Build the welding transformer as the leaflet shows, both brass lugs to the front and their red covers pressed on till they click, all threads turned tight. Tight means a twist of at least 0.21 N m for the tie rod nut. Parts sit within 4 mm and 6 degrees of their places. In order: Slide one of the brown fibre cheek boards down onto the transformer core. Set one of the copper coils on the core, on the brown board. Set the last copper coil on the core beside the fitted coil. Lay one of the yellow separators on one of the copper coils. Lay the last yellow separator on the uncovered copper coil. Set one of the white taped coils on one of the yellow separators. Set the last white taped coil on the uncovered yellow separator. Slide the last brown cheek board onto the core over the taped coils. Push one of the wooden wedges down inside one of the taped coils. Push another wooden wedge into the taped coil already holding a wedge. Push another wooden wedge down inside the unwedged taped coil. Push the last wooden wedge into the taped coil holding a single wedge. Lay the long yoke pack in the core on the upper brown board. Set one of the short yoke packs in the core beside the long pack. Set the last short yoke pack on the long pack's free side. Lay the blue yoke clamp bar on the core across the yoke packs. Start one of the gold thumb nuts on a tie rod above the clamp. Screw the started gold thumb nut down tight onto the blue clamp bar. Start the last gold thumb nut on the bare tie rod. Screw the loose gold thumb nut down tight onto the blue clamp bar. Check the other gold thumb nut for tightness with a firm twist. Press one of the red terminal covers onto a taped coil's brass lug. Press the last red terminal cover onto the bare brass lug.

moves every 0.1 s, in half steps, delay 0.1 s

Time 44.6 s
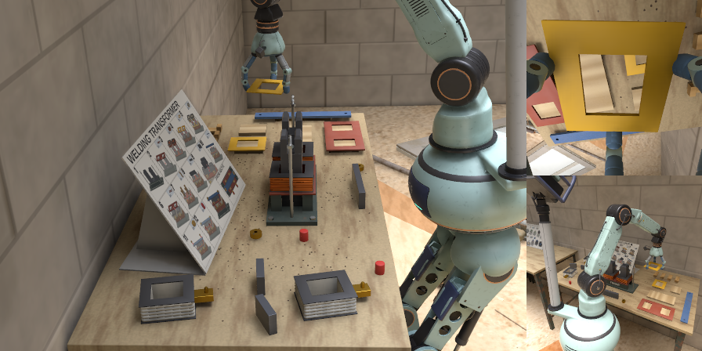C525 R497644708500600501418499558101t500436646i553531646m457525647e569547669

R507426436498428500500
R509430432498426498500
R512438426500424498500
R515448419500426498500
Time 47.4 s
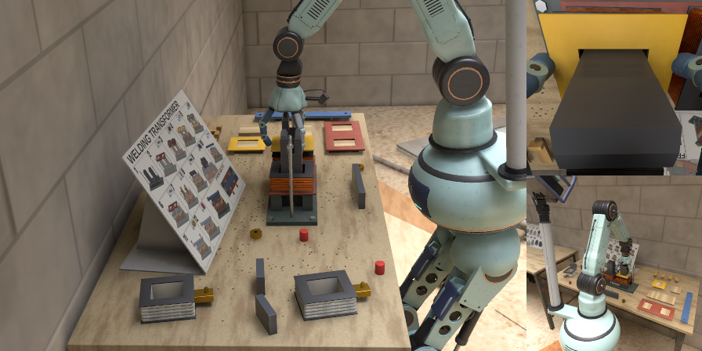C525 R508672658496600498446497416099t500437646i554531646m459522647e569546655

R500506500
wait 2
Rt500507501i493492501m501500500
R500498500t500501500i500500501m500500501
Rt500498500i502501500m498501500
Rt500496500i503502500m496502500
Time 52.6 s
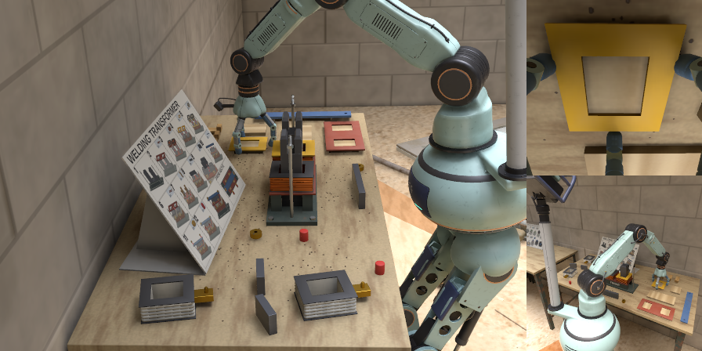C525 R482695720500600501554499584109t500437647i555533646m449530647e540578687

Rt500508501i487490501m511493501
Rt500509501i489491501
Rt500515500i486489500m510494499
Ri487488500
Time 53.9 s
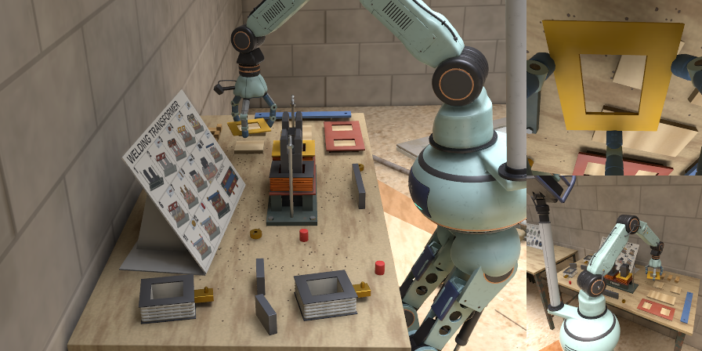C525 R484673705500600501512499599101t500436647i553531647m456525647e550562675

R507438438500422500500
R509438438500422498500m506495499
R512440440500422498500
R512440440500422500500
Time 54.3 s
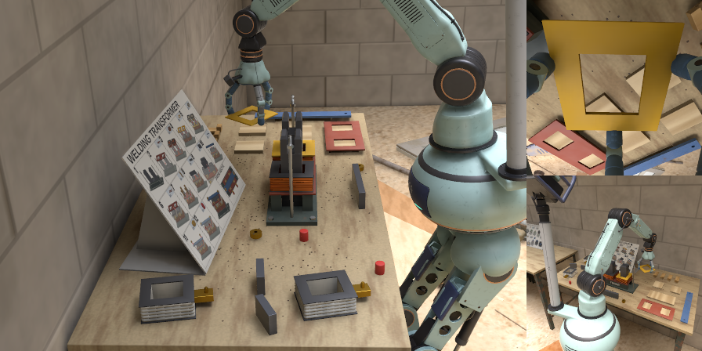C525 R486660691500600501453499588101t500436646i553531647m456525647e558554667

R512440440498422500500
R513442438498422498500i488485499m505495499
R513444436500422498500
R517446433500422500500
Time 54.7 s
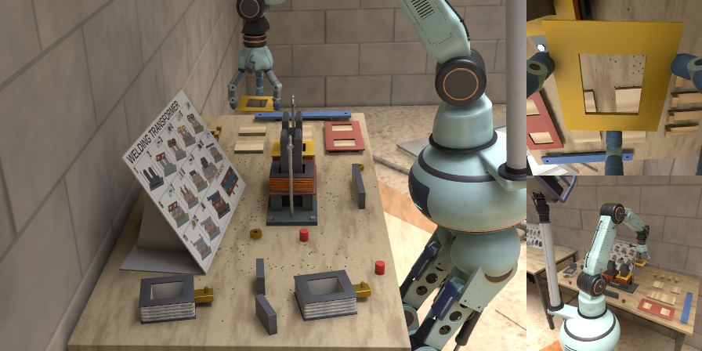C525 R489647678499600500412499547101t500436646i553530646m456525647e566547661

R519450433500422500500
R522458428500422500500
R524466426500424498500
R525478422500422498500
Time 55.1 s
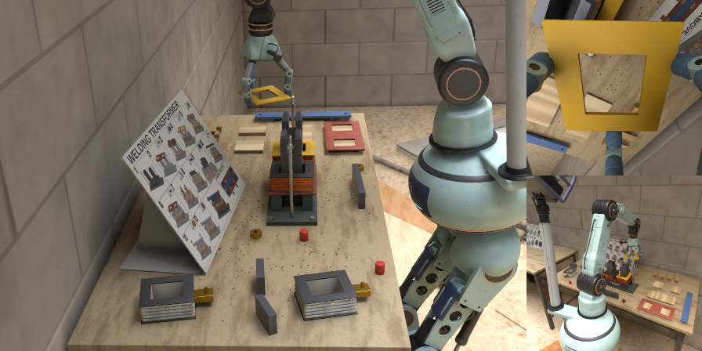C525 R495637662499600500401499489101t500436646i553530646m456525647e575543655

R527488419498422498500
R529498417498422498500m504495500
R530508415498424500500
R533524408500432500500
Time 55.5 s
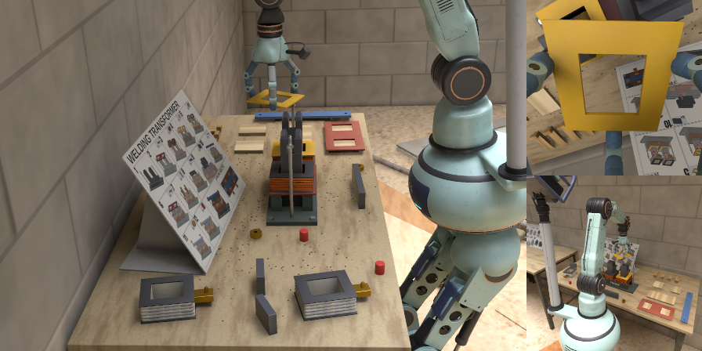C525 R501637644500600499423500436101t500436646i553530646m456525647e580541651

R535536406500442500500
R526542430498464500500
R515538462498486498500
R506524483
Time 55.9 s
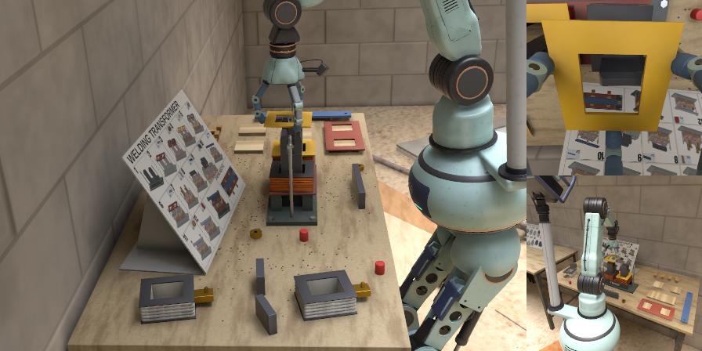C525 R507645629501600500446500416101t500436646i553530646m456524647e580541648

hold
hold
hold
R502512500500498500500
R504524497502496500500
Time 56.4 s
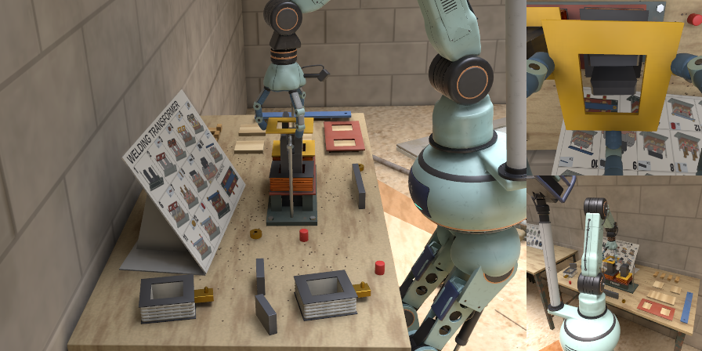C525 R507646628501600499446500416101t500436646i553530646m456524647e579541648

R502530498
R500534498
R500546500
R500560502
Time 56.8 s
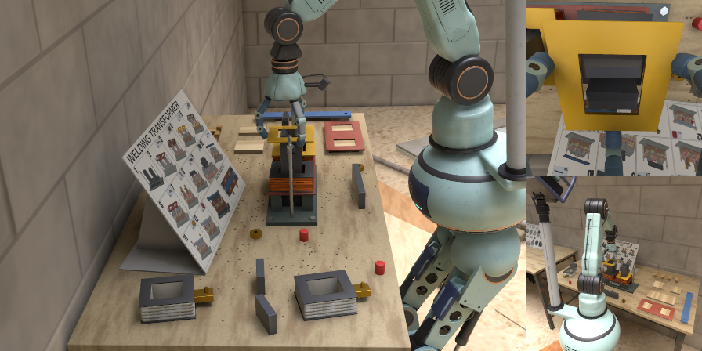C525 R507652628501600500447501415101t500436646i553530646m456524647e577543647

R500568502
R500572500i488486500m503495500
R500562500
R502546500
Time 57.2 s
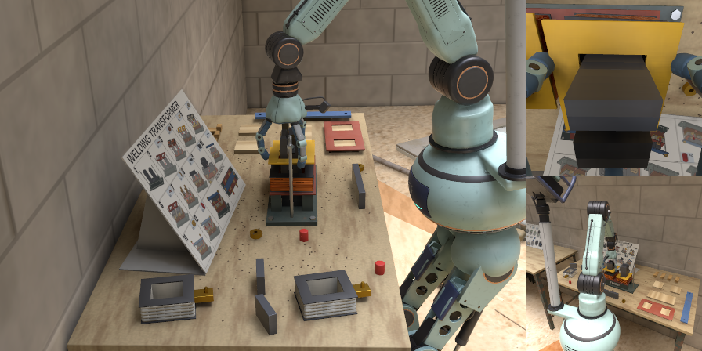C525 R507669628501600500447501415101t500436646i553530646m456524647e567548644

R502524500
R500506500
hold
hold
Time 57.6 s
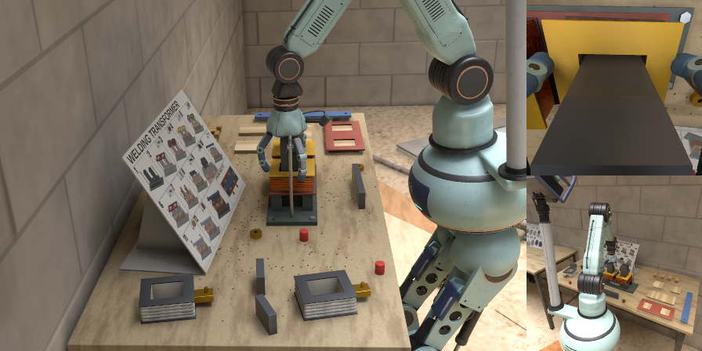C525 R508673628501600500447501415101t500436646i553530646m455524647e565549644

Rt500507501i494493501m502498500
R500498500t500499500i500500501m500501500
Rt500498500i502501500m498501500
Rt500496500i503502500m496502500
Rt500492500i508504500m486508500
Rt500494500i508505500m487509500
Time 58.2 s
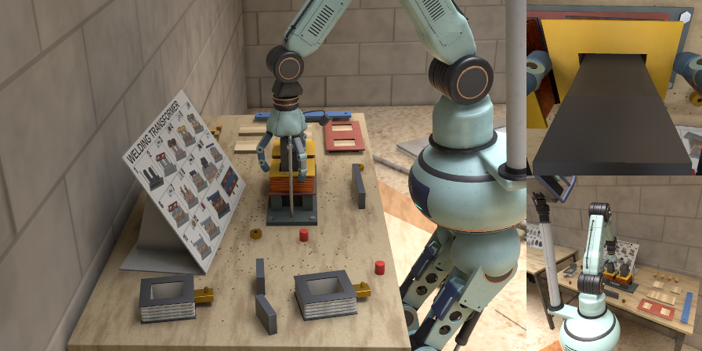C525 R508673628501600500447501415108t500432646i556532647m453525647e565548644

R500498500t500503500i501501500m493505499
R500478500t500505500m497503499
R500450500
R504418497
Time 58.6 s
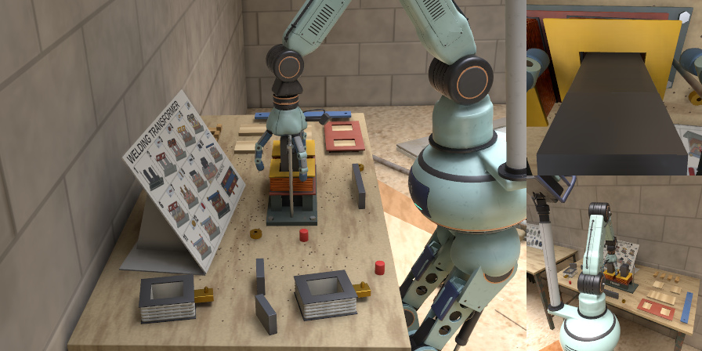C525 R508669628501600500447501415119t500432646i559534647m443532647e569547645

R507394491500498500500
R517384479500496500500
R527390466500496500500
R536418442500496500500
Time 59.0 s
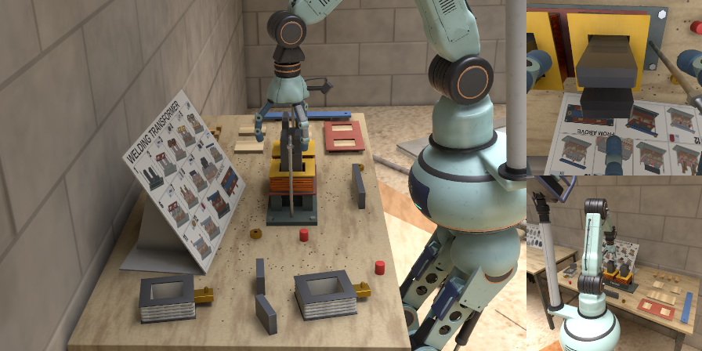C525 R510647625500600500449500414119t500433646i559534647m442533647e583540648

R541454421500494498500
R537490402500494498500
R526520387500494498500
R513540381500494498500
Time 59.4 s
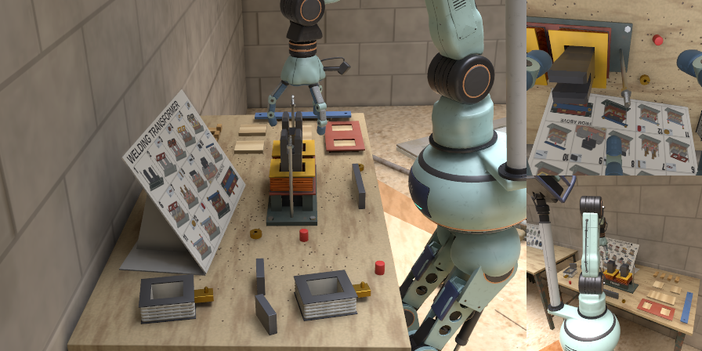C525 R518639607500600501452501412119t500433646i559534647m442533647e585540644

R502548383498494500500
R492554384498494500500
R486556387498494500500
R482558385498494500500
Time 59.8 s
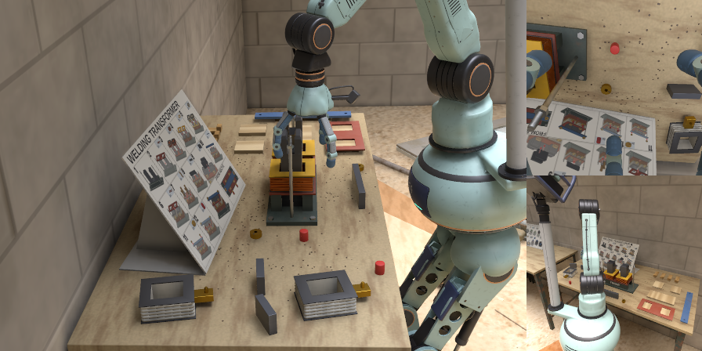C525 R519647585500600501455501410119t500433646i559534647m442533647e577545634

R482558385496494501500
R484560387496494501500
R486560389498494500500
R490560388498494500500
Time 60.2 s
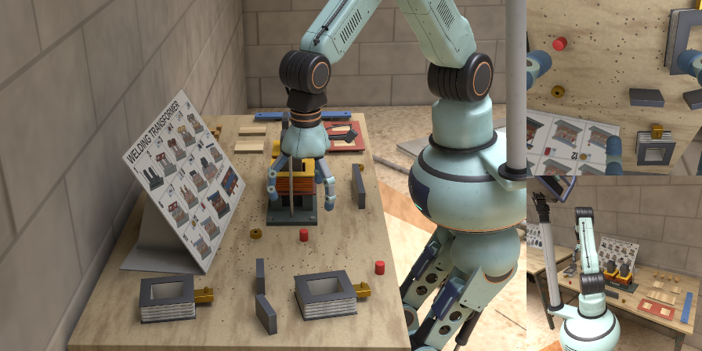C525 R515661558500600501460501408119t500433646i559534647m442533647e565560612

R494562388498494500500
R497564393
R498568401498498502500
R500566429
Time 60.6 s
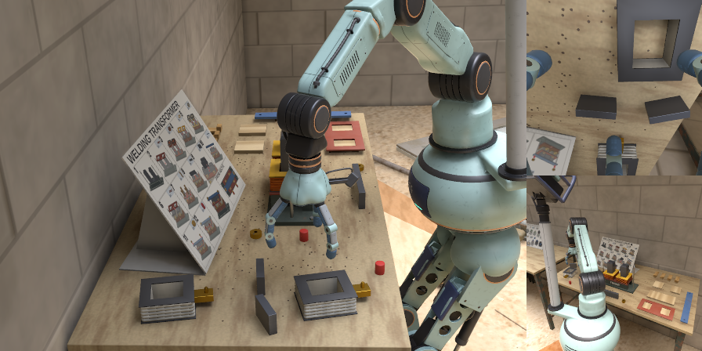C525 R514673534501600501463501407119t500433646i559534647m442533647e560579595

R501558462496498501500
R498536484
R497516496498500500500
R500504500
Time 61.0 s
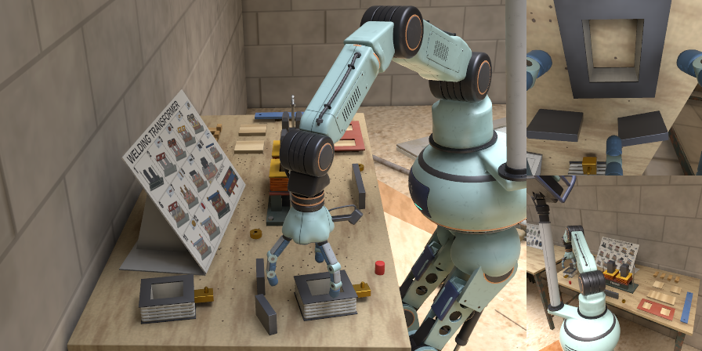C525 R514683526500600500464500407119t500433646i559534647m442533647e559585591

hold
hold
R500512502
R501528504502498500500
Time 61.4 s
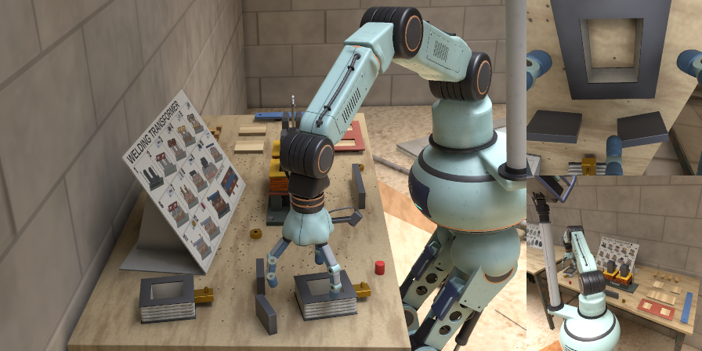C525 R514684526500600500464500407119t500433646i559534647m442533647e559586591

R500536502
R500534500
R500522500
hold
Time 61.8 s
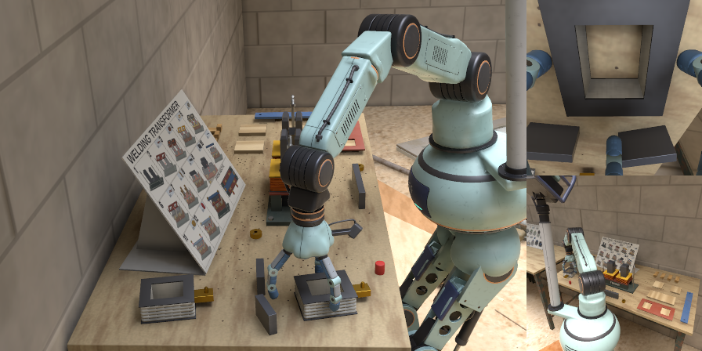C525 R514691526500600501465501406119t500433646i559534647m442533647e558589589

hold
Rt500503500i497498500m504498500
Rt500511500i490494500m511494500
Rt500511500i490494500
Rt500509500i490494500m511494500
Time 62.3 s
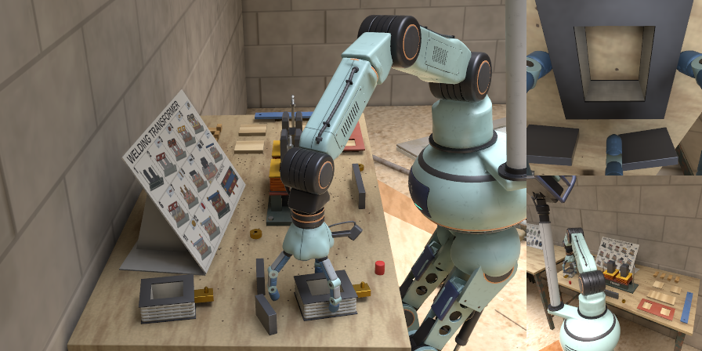C525 R514691526500600501465501406107t500438646i554531647m448530647e558589589

Rt500495500i501500500m511494500
Rt500498500i496497500m503498500
Rt500510501i483489500m513492499
Rt500523499i469482496m524486494
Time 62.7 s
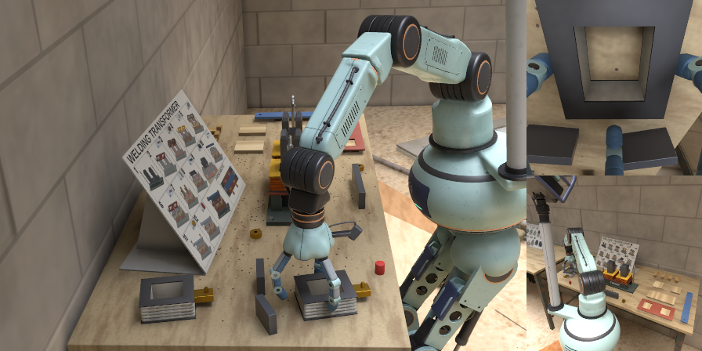C525 R514691526500600501465501406100t500437646i553531646m458524647e558589589

Rt500527498i464478493m529483491
Rt500526498m520489493
Rt500534495i463471489m517491493
R498500500i464470489
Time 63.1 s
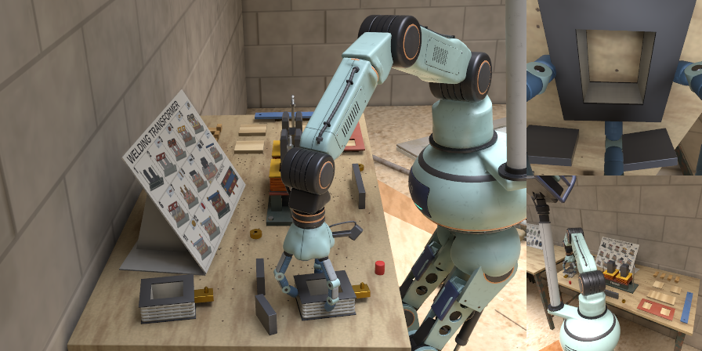C525 R514691526500600501465501406081t500441647i547533646m474514643e558589589

Ri464469489
Rt500532495i465468489
R498486502
R499470506i466466489
R495448525
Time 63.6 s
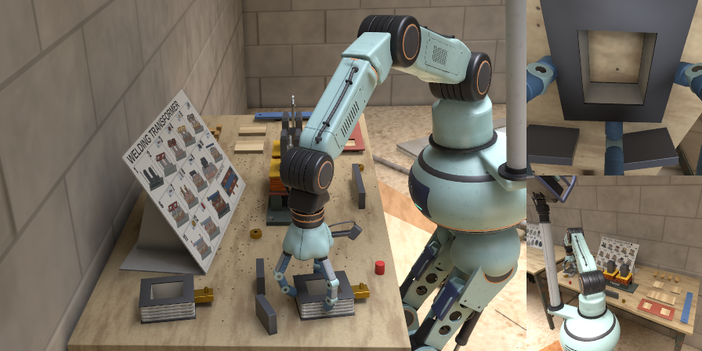C525 R514691527500600501465501406081t500442646i547533646m475514643e558589589

R493432548
R489424568500502500500i467465488m517492493
R489416578500504498500
R487416583500506498500
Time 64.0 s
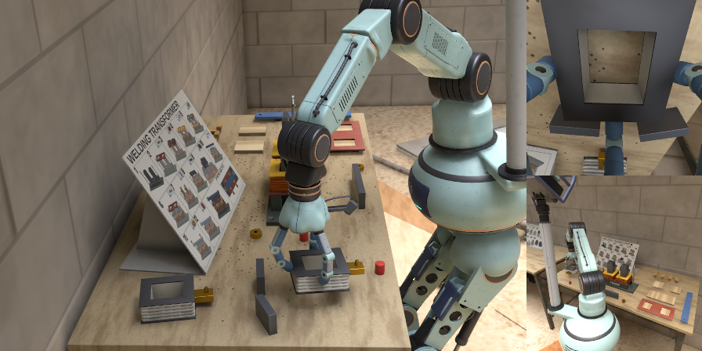C525 R512678538498600500464500407081t500441646i547533646m475514643e560573601

R490422584501508496500i467464488m516493494
R489424582501508496500
R491422578502506498500
R493420578502506498500
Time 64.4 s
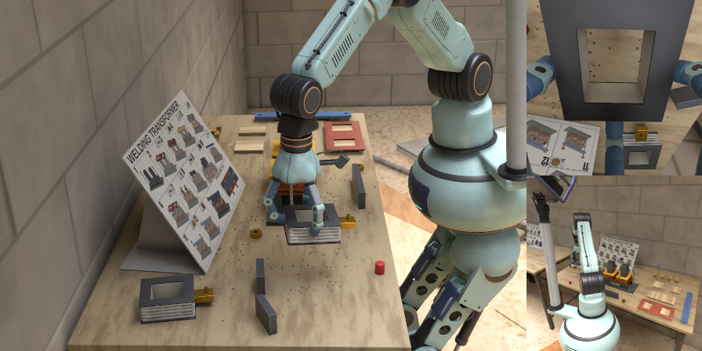C525 R509662556499600500459499409081t500441646i548532646m476515643e564559615

R493418578501508496500i467463488m515494494
R493418578501508496500
R495420577501508496500
R495424581502508498500i467463488m514494495
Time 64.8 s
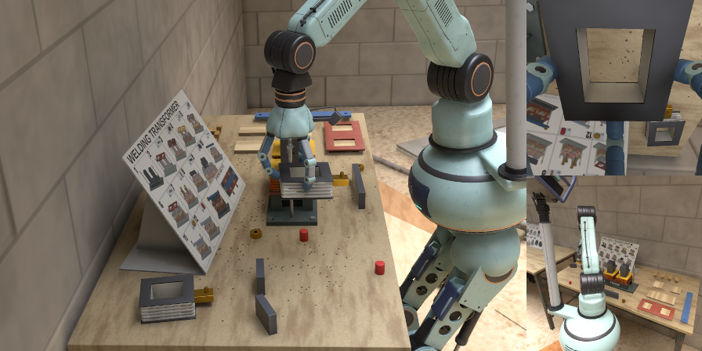C525 R508646573499600500454499411081t500441646i549532647m476515643e570550627

R494430586502506498500
R493438592500506498500
R491448596499508496500m512495496
R490458600501508496500
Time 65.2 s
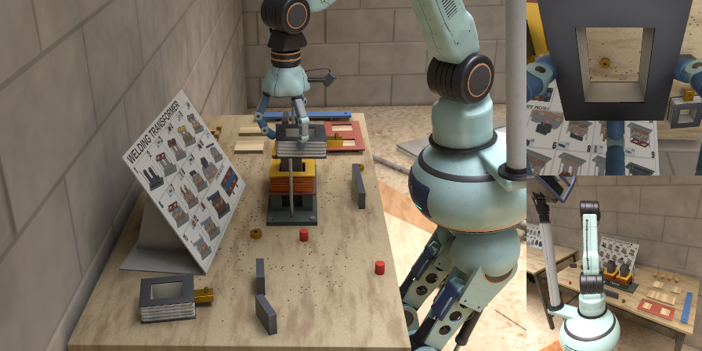C525 R506633592499600499450499414081t500441646i550531647m477515643e577544638

R491470604502506498500
R491484606502504498500
R491496604502504498500
R491512590
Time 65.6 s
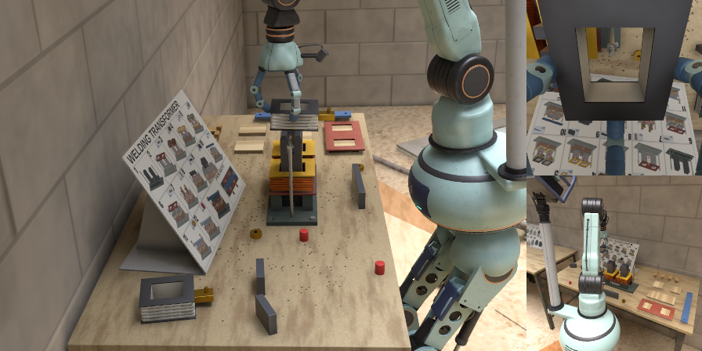C525 R504629612499600499446499416081t500441646i550531647m477515643e581541645

R491528576i467462487m511495496
R493536549
R497536523
R501522506
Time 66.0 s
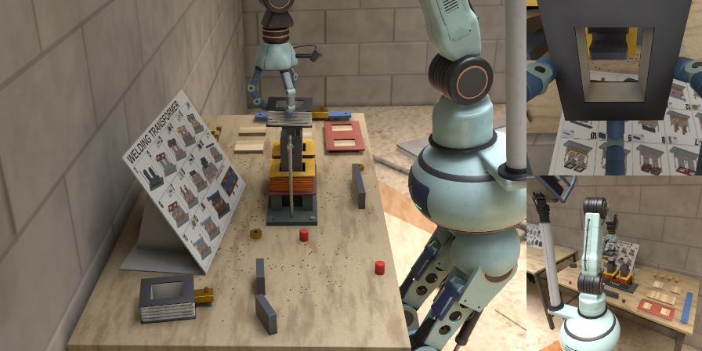C525 R502635628499600499445499416081t500441646i550531647m477515643e581541648

Rm510496497
hold
hold
hold
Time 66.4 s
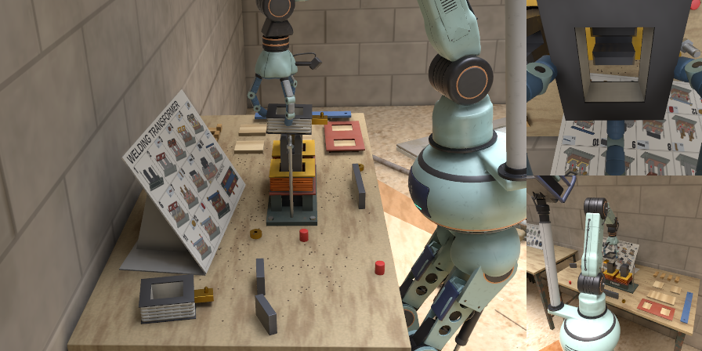C525 R502639629499600500445499416081t500441646i550531647m477515643e580541648

hold
hold
R502492502m509496497
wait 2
R502494500
hold
R502496500499500496500m508495498
R502506500499500492500
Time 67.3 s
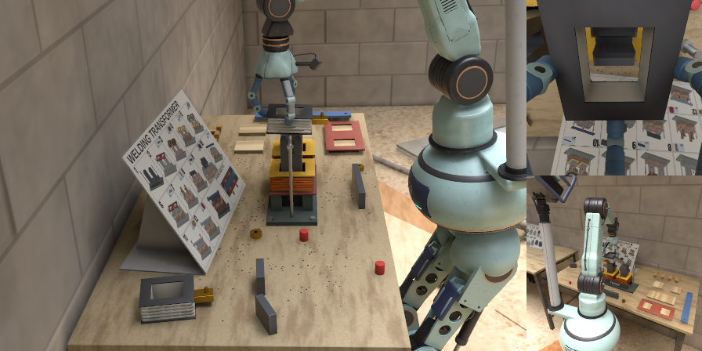C525 R502639629499600500445499416081t500441646i550531647m477515644e579541648

R504518501499500490500
R502524500499500492500
R502530500
R502544500
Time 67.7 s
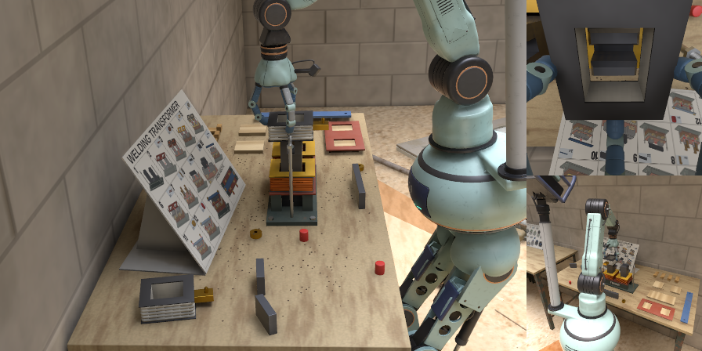C525 R503646629503600499446501416081t500441646i550531647m476515644e575543647

R500554502
R500564502
R500558500
R502544500
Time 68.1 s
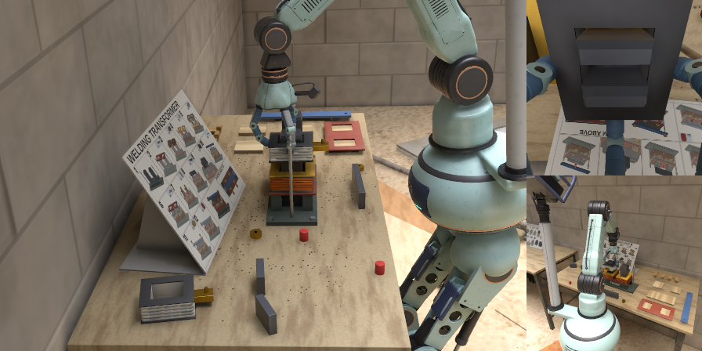C525 R502660629503600499446501416081t500441646i550531647m476515644e568547646

R502526500
R502508502
hold
hold
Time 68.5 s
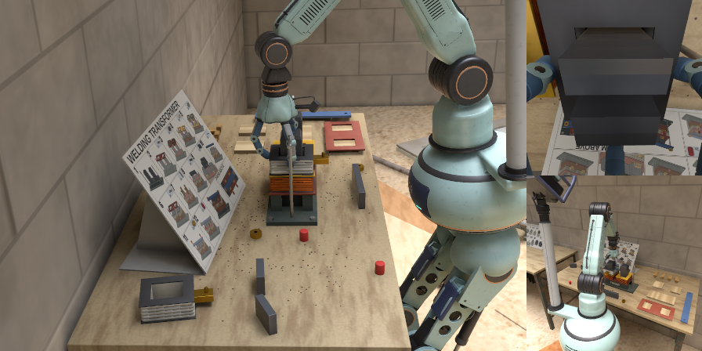C525 R503665629503600499446501416081t500441646i550531647m476515644e566548645

R502492500i467463487m507496497
R502498500t500520499i475479496m504497499
Rt500503500i496496500m501499500
R500494500t500498500i502501500m499501500
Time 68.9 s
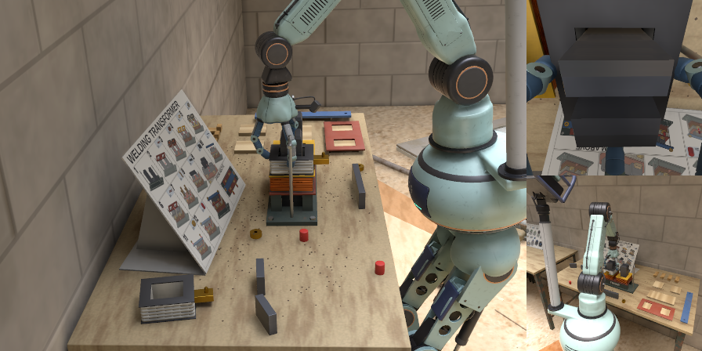C525 R503665629503600499446501416082t500441646i550532647m476515644e566548645

Rt500496500i504501500m497502500
Rt500493500i507502500m490506501
Rt500487500i516507500m470517502
Rt500489500i513505500m469517502
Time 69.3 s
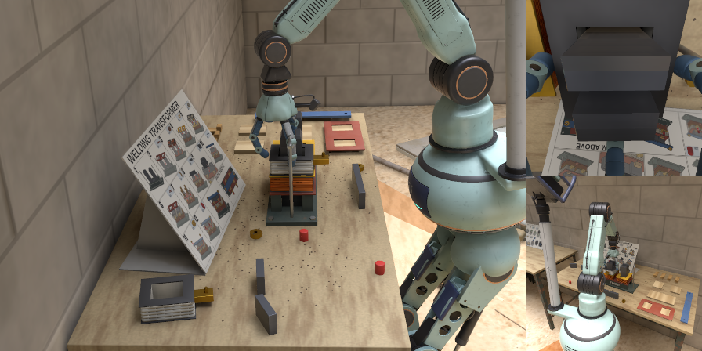C525 R503664629504600499446501416102t500432646i558535647m465521646e566548645

Rt500498500i505501499
Rt500505500i495496499
Ri494496500
R500502500
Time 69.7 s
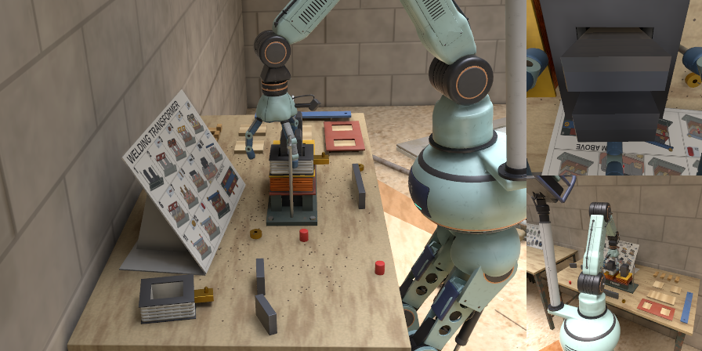C525 R503664629504600499446502416122t500431646i561535646m443534647e566548645

Rm499500500
hold
hold
R500476500
R496456503
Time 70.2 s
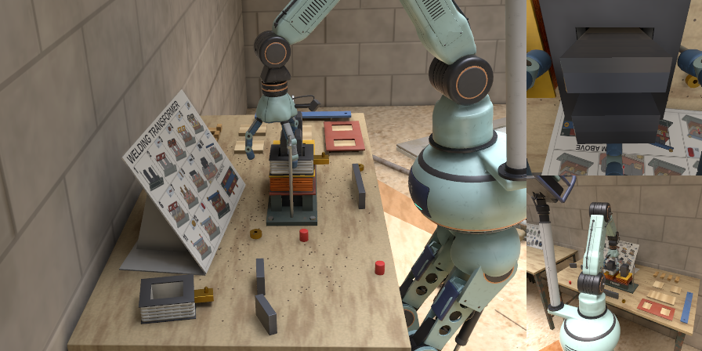C525 R503664629504600499446502416120t500432646i559534647m442534647e567547645

R485456508
R465466511
R442478502
R427484484
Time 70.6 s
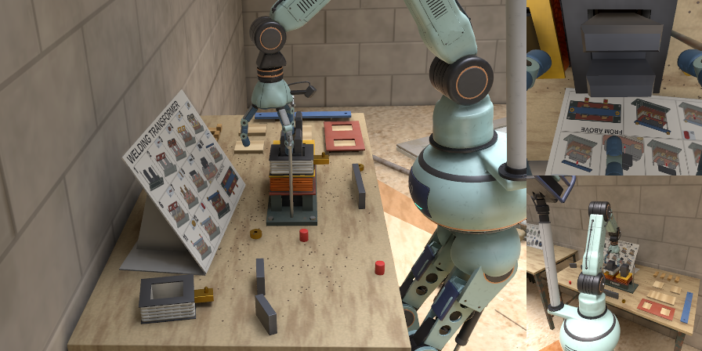C525 R497655630504600499445501416120t500432646i559534647m442534647e565548646

R427486454
R436484430
R455486438
R476490457
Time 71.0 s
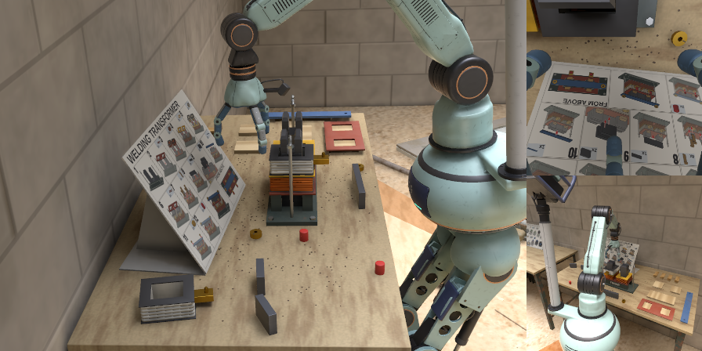C525 R483652619505600500446502416120t500432646i559534647m442534647e556556640

R491494479
hold
hold
hold
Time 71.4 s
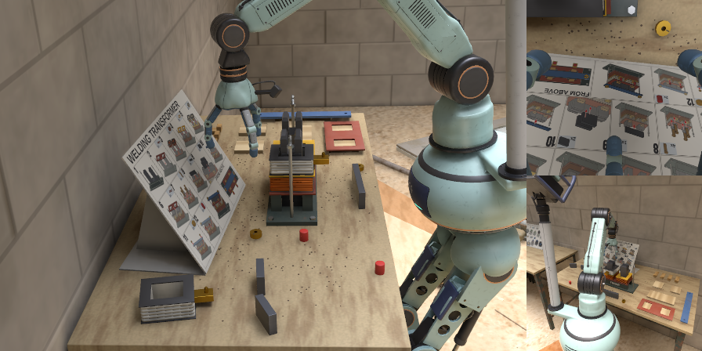C525 R481651616504600499445502416120t500432646i559534647m442534647e555556639

B500502500
B501506500
R500500498 B502510500
B503514500
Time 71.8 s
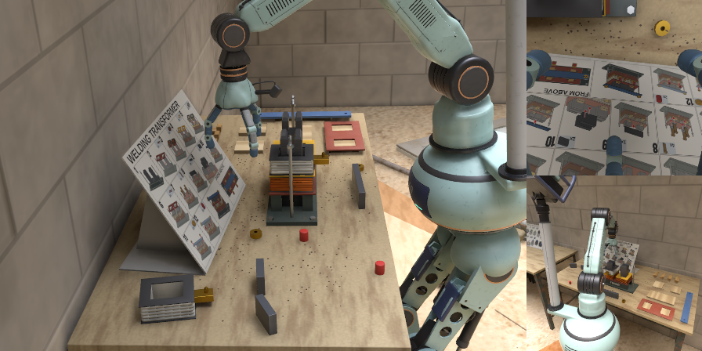C525 R481651614504600499445502416120t500432646i559534647m442534647e555556637

B503518500
B503522500
B504525500
B505528500
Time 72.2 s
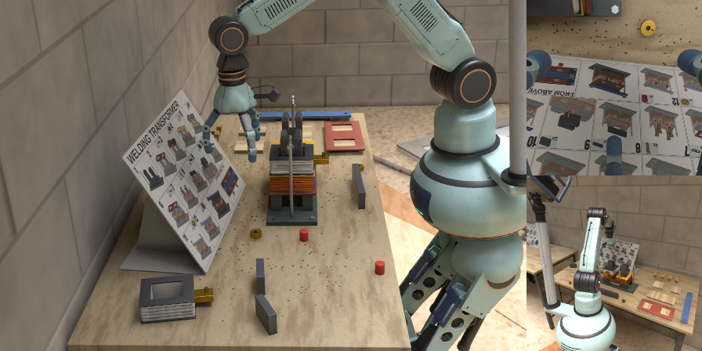C525 R480651606504600499445502416120t500432646i559534647m442534647e554556628

B506530500
B506533500
B506534500
B506536500
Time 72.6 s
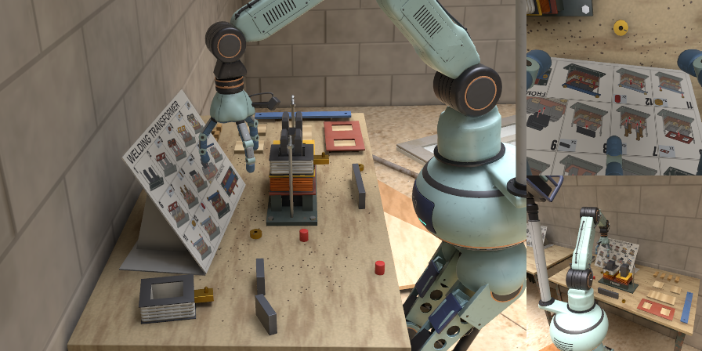C525 R479651594504600499445502416120t500432646i559534647m442534647e554556617

B506537500
B507538500
B507538500
B507537500
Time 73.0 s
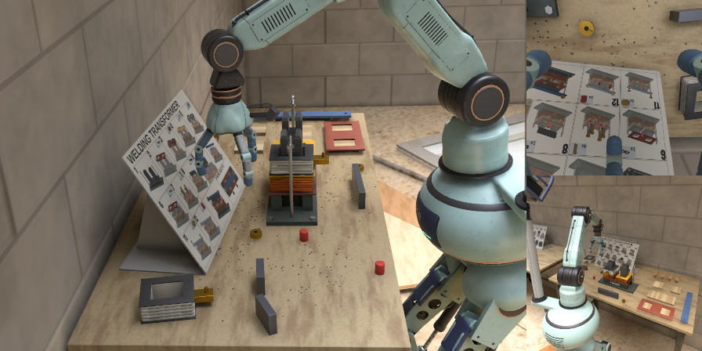C525 R478651575504600499445502416120t500432646i559534647m442534647e553556597

B506536500
B506535500
B506534500
B506532500
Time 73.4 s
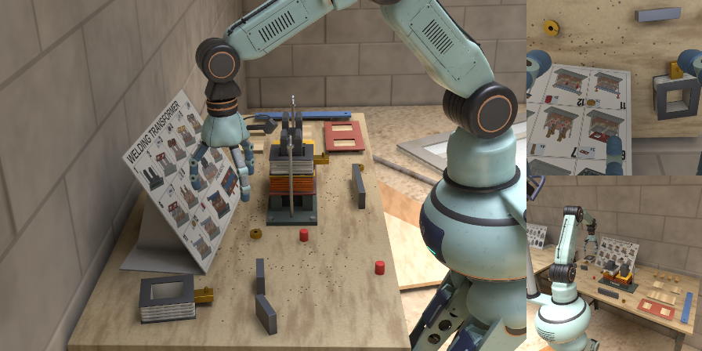C525 R478651559504600499445502416120t500432646i559534647m442534647e552556581

B505529500
B504527500
B504523500
B504520500
